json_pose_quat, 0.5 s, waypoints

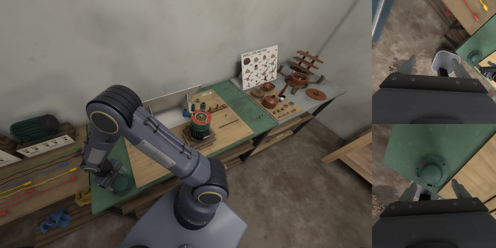R 415 30 88, 0 0 -100, 37 -93 0, 90. L 436 401 324, 0 -1 -100, 26 -96 1, 92. Base. Head -46 52. Camera 26 -53 792, 43 -45 -78, -72 -69 0
{"right": {"position": [0.415, 0.030, 0.088], "rotation": [0.002, 0.982, 0.189, -0.003], "gripper": 0.090}, "left": {"position": [0.436, 0.401, 0.324], "rotation": [0.004, 0.991, 0.133, -0.003], "gripper": 0.092}, "base": [0.000, 0.000, 0.000], "head": [-0.808, 0.901]}

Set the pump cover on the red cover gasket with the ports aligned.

{"right": {"position": [0.416, 0.038, 0.085], "rotation": [0.002, 0.981, 0.194, 0.000]}}
